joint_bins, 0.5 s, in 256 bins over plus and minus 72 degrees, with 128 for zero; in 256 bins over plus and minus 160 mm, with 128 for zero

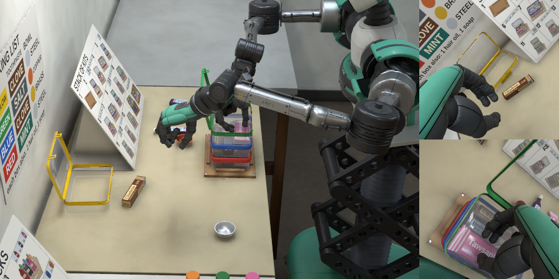R joints 98 5 -83 89 74 -96 85, 437 118 124, -38 0 -92, 92 -3 -38, 23, tips 15 29 123, 24 68 125, 6 67 125, -10 40 66, -22 39 60. L joints 120 72 -102 94 95 -54 4, 597 339 206, 9 -4 -100, -94 32 -10, 15, tips 15 -32 124, 24 -62 125, 7 -62 125, -10 -40 66, -22 -39 59. Torso joints 201. Base. Camera 524 1693 1075, 0 -84 -54, -100 0 1

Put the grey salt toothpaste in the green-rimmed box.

136 139 135 138 135 124 115 77 128 120 130 128 132 130 128 133 129 128 128 129 128 128 130 128 128 128 128 128 128 128 41 128 128 128 128 128 128 128 128 128 128 128 128 128 128 128 128 128 128 128
